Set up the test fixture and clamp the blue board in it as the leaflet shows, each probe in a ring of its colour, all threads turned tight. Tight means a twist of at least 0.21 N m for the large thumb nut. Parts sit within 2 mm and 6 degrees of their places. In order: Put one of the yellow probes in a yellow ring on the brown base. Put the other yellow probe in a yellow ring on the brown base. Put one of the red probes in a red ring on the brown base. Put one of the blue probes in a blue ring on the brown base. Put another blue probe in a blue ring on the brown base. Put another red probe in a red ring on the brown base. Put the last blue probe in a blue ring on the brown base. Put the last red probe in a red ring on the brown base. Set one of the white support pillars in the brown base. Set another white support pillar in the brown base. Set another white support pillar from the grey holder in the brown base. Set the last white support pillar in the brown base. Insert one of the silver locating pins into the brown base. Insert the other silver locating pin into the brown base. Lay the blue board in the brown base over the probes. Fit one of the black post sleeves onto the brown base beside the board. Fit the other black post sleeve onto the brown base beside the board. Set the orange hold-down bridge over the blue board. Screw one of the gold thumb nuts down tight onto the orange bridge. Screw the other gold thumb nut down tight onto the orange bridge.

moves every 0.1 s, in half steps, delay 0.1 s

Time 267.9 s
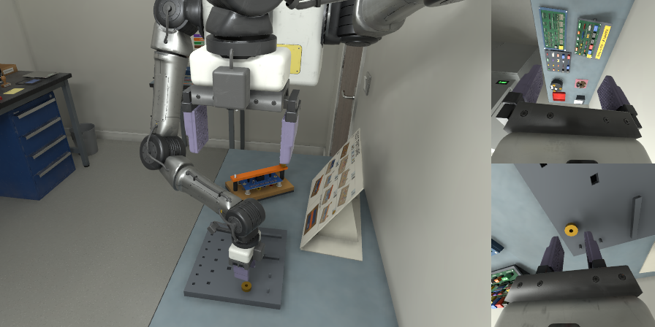C530 R499678407500600500534500594037e440615461 L499548336500600500597500477094e570498377

R500526500
R500516500
hold
R501504503
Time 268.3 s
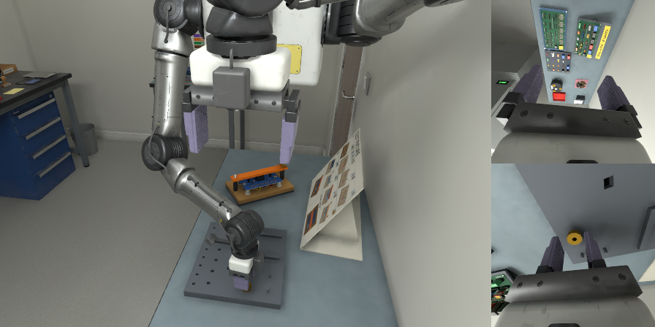C530 R498684406500600500529500596037e442615460 L499548336500600500597500477094e570498377

R499502502
hold
hold
hold
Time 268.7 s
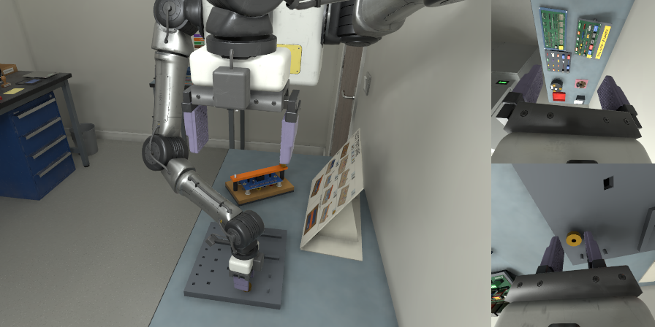C530 R499685406500600500529500596037e442615460 L499548336500600500597500477094e570498377

hold
R505502498
R511506497
R511508497
R503512499
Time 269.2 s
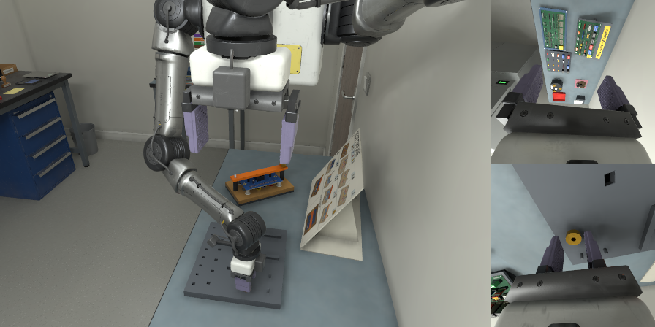C530 R500685406500600500529500596037e443615460 L499548336500600500597500477094e570498377

R500514500
R502518501
R502516501
R500512500
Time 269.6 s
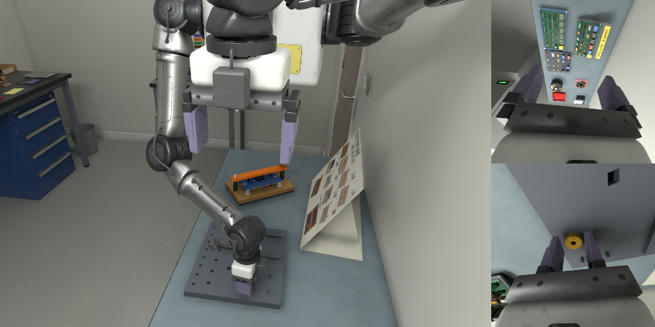C530 R500688406500600500529500596037e445615459 L499548336500600500597500477094e570498377

R498508499
R500506500
hold
hold
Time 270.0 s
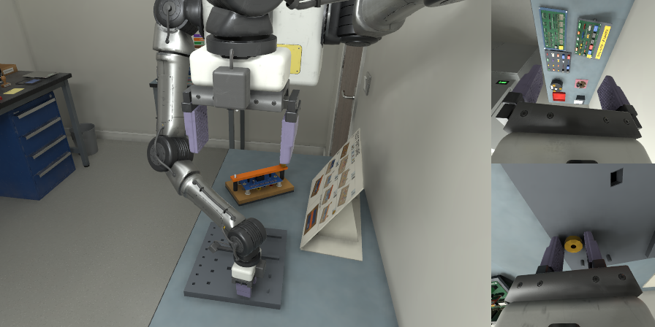C530 R500690406500600500529500596037e446615459 L499548336500600500597500477094e570498377

hold
R500500500500500500481
hold
hold
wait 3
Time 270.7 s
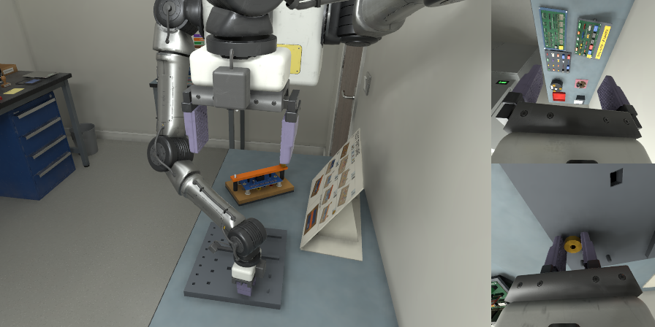C530 R500690406500600500529500596027e446615459 L499548336500600500597500477094e570498377

R500492500
R500480500500498500500
R498460504500490500500
R499440511500476500500
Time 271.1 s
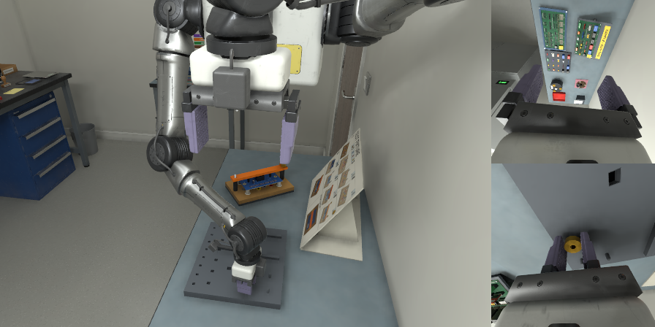C530 R500688406500600500529500596027e445615459 L499548336500600500597500477094e570498377

R497426530500460500500
R493422555500446500500e435488504
R492428579500438500500
R490444596503432499500
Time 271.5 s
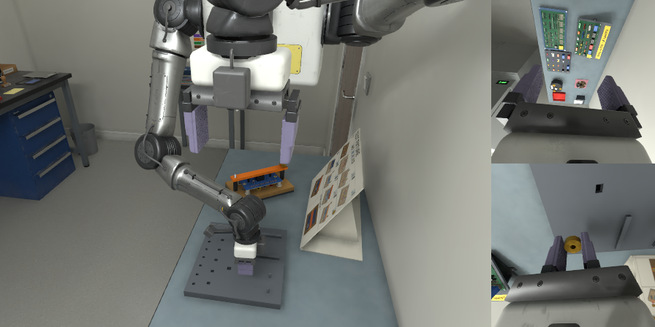C530 R499674412500600499503501600027e435613460 L499548336500600500597500477094e570498377

R490462608503428499500
R490474612500426500500
R491482615500424500500
R491490615502424501500
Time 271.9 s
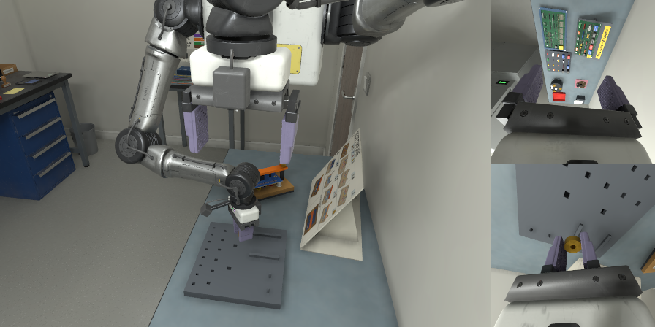C530 R497664434500600499453501588027e421611464 L499548336500600500597500477094e570498376

R488494616502422501500
R488498616500420500500
R489500614500422500500
R490502612502424501500
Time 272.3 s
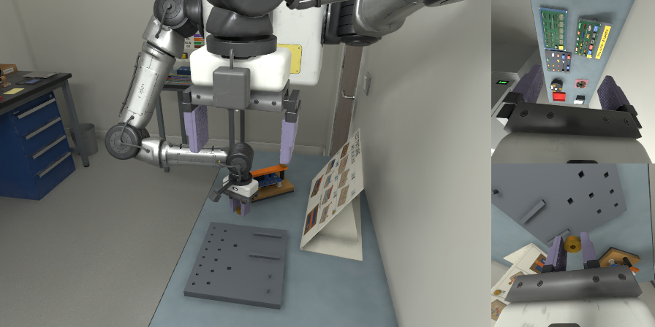C530 R495663458500600499413500549027e414608466 L499548336500600500597500477094e570498376

R492500613502422501500
R490500617502422501500
R490500617501426498500
R489500614501428498500
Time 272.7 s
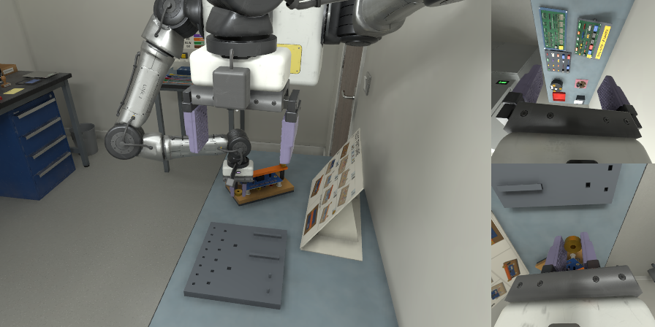C530 R493663479500600499400500501026e413608467 L499548336500600500597500477094e570498376

R490500612500430500500e512518538
R490500612502432501500e504522574
R489500610502440501500e497518591
R490502592500452500500e494510583
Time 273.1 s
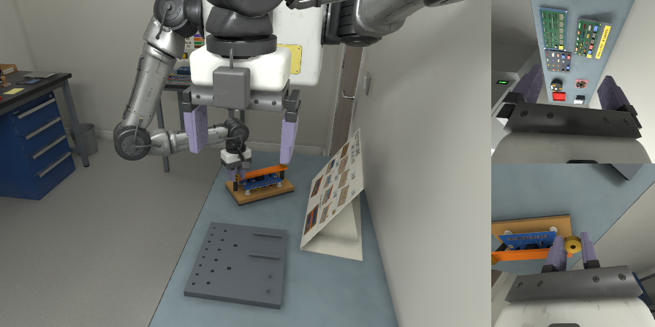C530 R490663506500600500416500445026e414611475 L499548336500600500597500477094e570498377

R495508570500464500500e496504568
R496516546500472500500e497500553
R498520524500482500500e495498538
R500520509e495498527
